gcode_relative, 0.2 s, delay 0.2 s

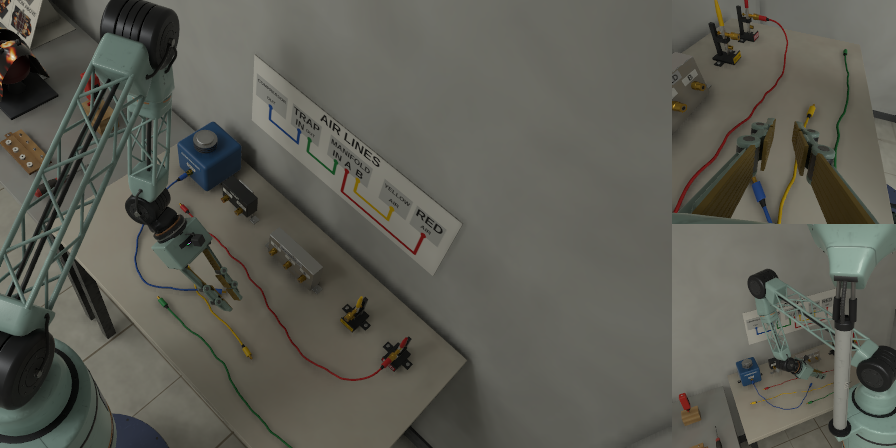R 538 -12 908, 13 -73 -67, -99 -16 -1, 29. Base. Camera 46 -584 2455, 48 29 -83, 68 -72 14

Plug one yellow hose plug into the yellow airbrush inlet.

G91 G1 X-12.6 Y-31.4 Z-16.3 A0.3 B0.2 C-6.5 S29.4
